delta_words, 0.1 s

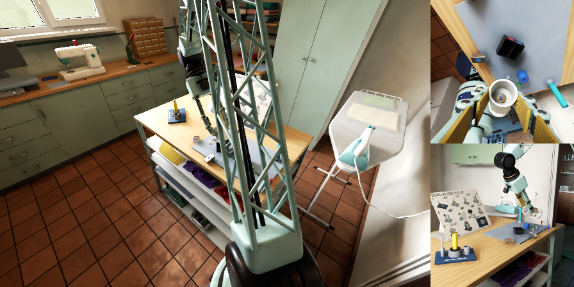R 17 458 667, 38 78 -49, 90 -20 38, 56. Camera 642, 0 64 77, 100 0 0

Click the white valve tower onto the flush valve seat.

R left 21 up 20 away 33 tipaway 5 ccw 7 tipleft 2 close 10
